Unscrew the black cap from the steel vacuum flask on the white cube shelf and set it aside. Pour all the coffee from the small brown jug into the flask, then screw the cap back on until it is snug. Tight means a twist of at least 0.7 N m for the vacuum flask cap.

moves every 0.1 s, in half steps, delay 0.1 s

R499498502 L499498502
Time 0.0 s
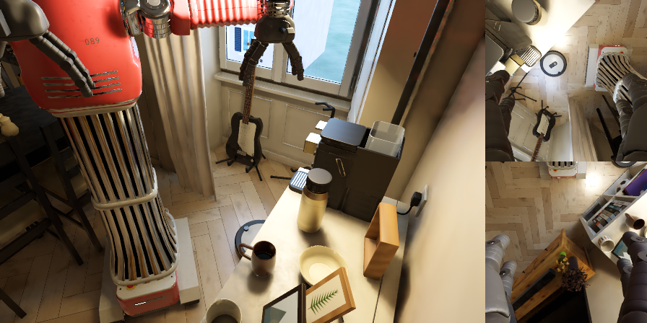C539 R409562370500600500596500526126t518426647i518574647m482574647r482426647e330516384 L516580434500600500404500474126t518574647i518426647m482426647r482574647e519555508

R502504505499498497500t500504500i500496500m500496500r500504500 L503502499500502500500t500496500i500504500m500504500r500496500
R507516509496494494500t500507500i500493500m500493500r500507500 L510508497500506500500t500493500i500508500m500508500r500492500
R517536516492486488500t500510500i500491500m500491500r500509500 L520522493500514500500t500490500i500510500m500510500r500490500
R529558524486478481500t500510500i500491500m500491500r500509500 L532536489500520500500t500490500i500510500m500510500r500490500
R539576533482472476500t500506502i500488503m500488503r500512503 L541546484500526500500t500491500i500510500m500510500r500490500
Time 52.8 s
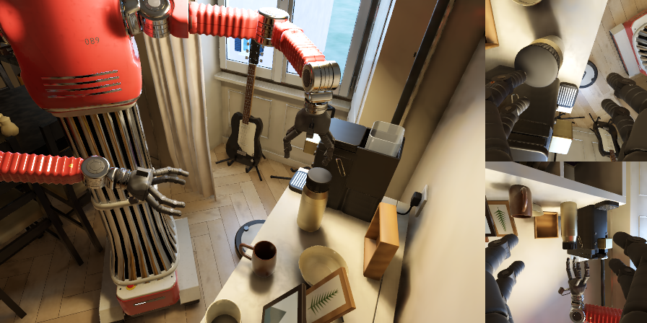C539 R453659404593537506494499600110t519437646i518563647m482563647r482437646e323607387 L545634420501600500405501531092t518554646i518446646m482445646r482554647e520567498

hold
hold
hold
hold
hold
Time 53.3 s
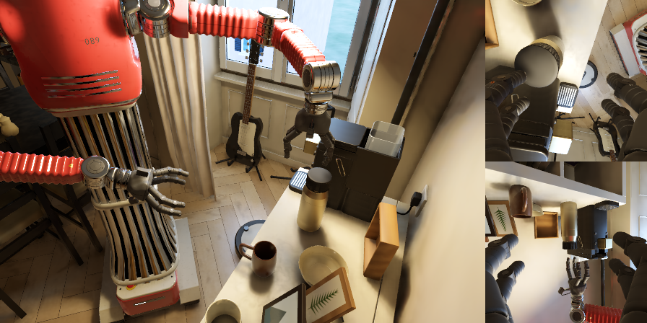C539 R453659404593537506494499600110t519437646i518563647m482563647r482437646e323607387 L545634420501600500405501531092t518554646i518446646m482445646r482554647e520567498

hold
hold
hold
hold
hold
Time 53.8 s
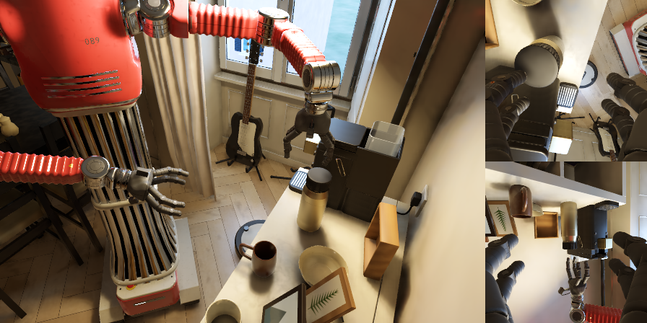C539 R453659404593537506494499600110t519437646i518563647m482563647r482437646e323607387 L545634420501600500405501531092t518554646i518446646m482445646r482554647e520567498

done
